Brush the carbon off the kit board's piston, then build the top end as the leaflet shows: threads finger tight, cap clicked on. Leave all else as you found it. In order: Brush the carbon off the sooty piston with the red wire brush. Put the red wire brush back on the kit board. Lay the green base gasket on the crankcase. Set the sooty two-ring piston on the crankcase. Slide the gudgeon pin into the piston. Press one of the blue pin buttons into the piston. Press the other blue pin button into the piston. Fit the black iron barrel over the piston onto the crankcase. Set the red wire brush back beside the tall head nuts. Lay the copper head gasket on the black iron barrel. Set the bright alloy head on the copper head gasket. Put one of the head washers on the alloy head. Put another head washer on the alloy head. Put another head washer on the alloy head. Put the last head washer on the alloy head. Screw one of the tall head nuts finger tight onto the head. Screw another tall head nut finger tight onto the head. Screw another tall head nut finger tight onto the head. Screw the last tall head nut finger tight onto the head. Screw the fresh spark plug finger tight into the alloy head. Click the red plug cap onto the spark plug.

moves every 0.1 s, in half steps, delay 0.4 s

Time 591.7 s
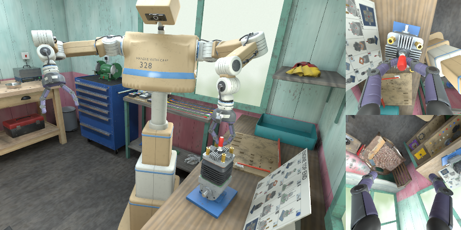C521 R384578456530589466594478525120t500432646i500568647e348526528 L558599432501600498411502545011t500512644i500484645e589504470

hold
hold
L502498505t500482492i500528487
L502494505t500487494i500521491
L503492503t500490496i500517494
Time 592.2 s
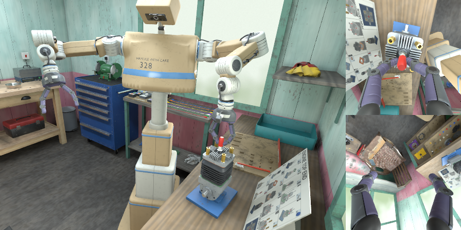C521 R384578456530589466594478525120t500432646i500568647e348526529 L558599432501600498411502546012t500512645i500484645e589503470

L503490503t500492497i500513496
Lt500494498i500510497
L501492504t500494498i500508497
Lt500495498i500507497
Lt500496498i500506497
Lt500497499i500505499
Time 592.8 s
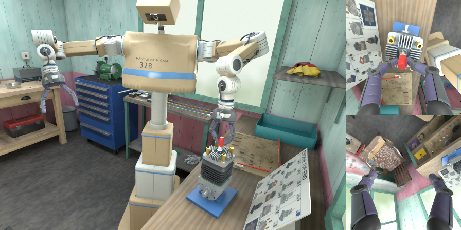C521 R384578456530589466594478525120t500432646i500568647e348526529 L558598432501600498411502545013t500513646i500484646e589503470

Lt500499500i500502500
Lt500501500i500499500
Lt500503500i500497500
Lt500505500i500495500
Li500496500
Lt500505500i500499500
